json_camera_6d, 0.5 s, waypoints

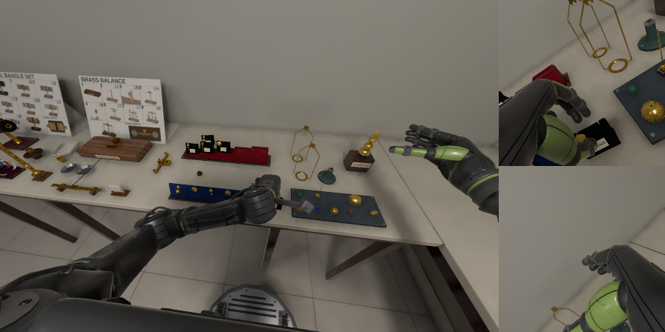R 367 -63 390, -62 -42 66, 77 -47 43, 96, tips 15 -12 123, 21 106 124, 4 106 125, -13 107 122, -28 104 102. L 87 104 571, 18 54 82, -17 84 -52, 29, tips 15 -25 124, 24 -69 125, 7 -68 125, -10 -40 66, -21 -39 59. Base. Camera 552, 0 -68 -73
{"right": {"position": [0.367, -0.063, 0.390], "rotation": [-0.131, -0.780, -0.612, 0.772, -0.468, 0.430], "gripper": 0.096, "thumb": [0.015, -0.012, 0.123], "index": [0.021, 0.106, 0.124], "middle": [0.004, 0.106, 0.125], "ring": [-0.013, 0.107, 0.122], "little": [-0.028, 0.104, 0.102]}, "left": {"position": [0.087, 0.104, 0.571], "rotation": [0.970, 0.047, -0.240, -0.169, 0.837, -0.520], "gripper": 0.029, "thumb": [0.015, -0.025, 0.124], "index": [0.024, -0.069, 0.125], "middle": [0.007, -0.068, 0.125], "ring": [-0.010, -0.040, 0.066], "little": [-0.021, -0.039, 0.059]}, "base": [0.000, 0.000, 0.000]}

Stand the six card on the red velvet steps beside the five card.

{"right": {"position": [0.367, -0.063, 0.390], "rotation": [-0.130, -0.780, -0.612, 0.772, -0.466, 0.431], "gripper": 0.096, "thumb": [0.015, -0.012, 0.123], "index": [0.021, 0.106, 0.124], "middle": [0.004, 0.106, 0.125], "ring": [-0.013, 0.107, 0.122], "little": [-0.028, 0.104, 0.102]}, "left": {"position": [0.088, 0.125, 0.595], "rotation": [0.969, 0.047, -0.242, -0.171, 0.837, -0.519], "gripper": 0.029, "thumb": [0.015, -0.025, 0.124], "index": [0.024, -0.069, 0.125], "middle": [0.007, -0.068, 0.125], "ring": [-0.010, -0.040, 0.066], "little": [-0.021, -0.039, 0.059]}, "base": [0.000, 0.000, 0.000]}
